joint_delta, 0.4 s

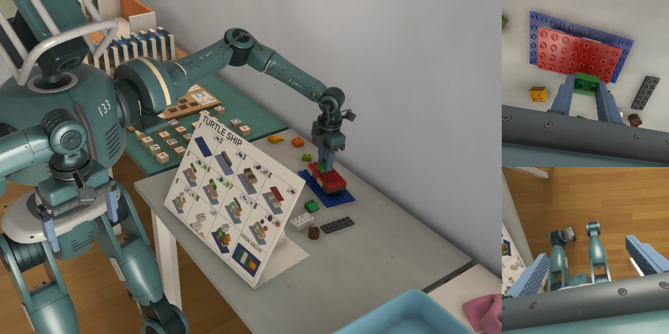R joints 116 41 -87 120 -62 97 -98, 330 -123 1112, 0 0 -100, 0 -100 0, 110. L joints 58 101 -83 79 -79 67 48, 267 664 863, 0 0 -100, 94 -33 0, 31. Torso joints 388. Base. Camera 1105 -446 1795, -59 57 -57, 69 73 1

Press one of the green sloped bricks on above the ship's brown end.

L491442507454491490501487
